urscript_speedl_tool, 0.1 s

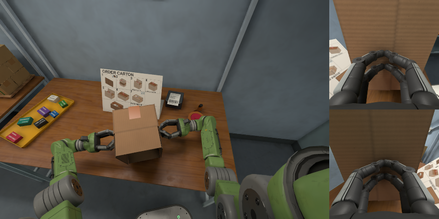R -20 622 377, -98 0 -18, -17 -24 96, 0, tips 18 -5 145, 18 4 145, -18 4 145, -18 -5 145. L -230 623 333, 98 0 21, 20 24 -95, 0, tips 18 6 146, 18 -6 146, -18 -5 146, -18 8 146. Base. Camera 807, 0 77 64, 100 0 0

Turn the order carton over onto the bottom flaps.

speedl(in_tool([-0.004, -0.004, 0.004, -0.12, -0.01, 0.71]), a=5) # right
rq_move(255) # right
set_thumb([0.000, 0.000, 0.000]) # right
set_index([0.000, 0.000, 0.000]) # right
set_middle([0.000, 0.000, 0.000]) # right
set_ring([0.000, 0.000, 0.000]) # right
speedl(in_tool([-0.004, 0.009, 0.004, 0.13, 0.00, -0.71]), a=5) # left
rq_move(255) # left
set_thumb([0.000, 0.000, 0.000]) # left
set_index([0.000, 0.000, 0.000]) # left
set_middle([0.000, 0.000, 0.000]) # left
set_ring([0.000, 0.000, 0.000]) # left
set_base([0.000, 0.000, 0.00])
